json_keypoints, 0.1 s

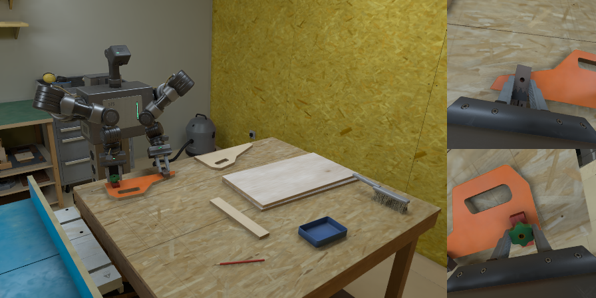R 444 -201 53, 0 0 -100, -30 -95 0, 42. L 472 37 42, 64 -13 -76, -20 -98 0, 30. Base. Camera 1880 -760 808, -71 59 -38, 63 78 4
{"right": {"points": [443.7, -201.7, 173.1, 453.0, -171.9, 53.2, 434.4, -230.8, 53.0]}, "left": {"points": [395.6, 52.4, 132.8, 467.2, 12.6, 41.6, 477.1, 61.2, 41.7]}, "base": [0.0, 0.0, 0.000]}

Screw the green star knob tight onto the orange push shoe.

{"right": {"points": [444.5, -200.9, 173.0, 465.4, -180.7, 53.1, 424.7, -220.9, 52.9]}, "left": {"points": [396.6, 52.3, 128.3, 470.4, 27.3, 36.6, 474.4, 46.9, 36.6]}}
